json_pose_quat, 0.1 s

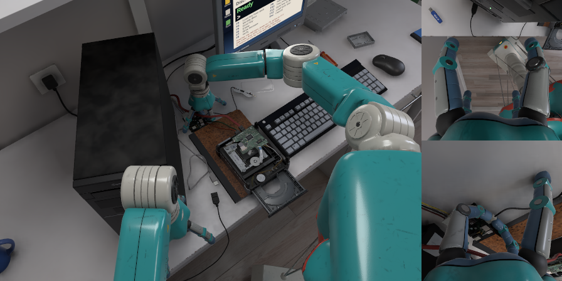R 458 -525 5, -5 5 -100, -75 66 7, 5, tips 0 -9 111, 85 0 117, 0 9 111, -84 0 118. L 416 -46 276, 0 0 -100, 0 -100 0, 126, tips 0 73 123, 73 0 123, 0 -73 123, -73 0 123. Camera 269 138 937, 14 -52 -84, -99 -16 -7
{"right": {"position": [0.458, -0.525, 0.005], "rotation": [0.012, 0.410, -0.911, -0.032], "gripper": 0.005, "thumb": [0.000, -0.009, 0.111], "index": [0.085, 0.000, 0.117], "middle": [0.000, 0.009, 0.111], "ring": [-0.084, 0.000, 0.118]}, "left": {"position": [0.416, -0.046, 0.276], "rotation": [0.000, -1.000, -0.001, 0.001], "gripper": 0.126, "thumb": [0.000, 0.073, 0.123], "index": [0.073, 0.000, 0.123], "middle": [0.000, -0.073, 0.123], "ring": [-0.073, 0.000, 0.123]}}

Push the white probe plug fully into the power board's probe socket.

{"right": {"position": [0.460, -0.523, 0.004], "rotation": [0.011, 0.408, -0.912, -0.033], "gripper": 0.013, "thumb": [0.000, -0.014, 0.111], "index": [0.095, 0.000, 0.110], "middle": [0.000, 0.014, 0.111], "ring": [-0.093, 0.000, 0.112]}}
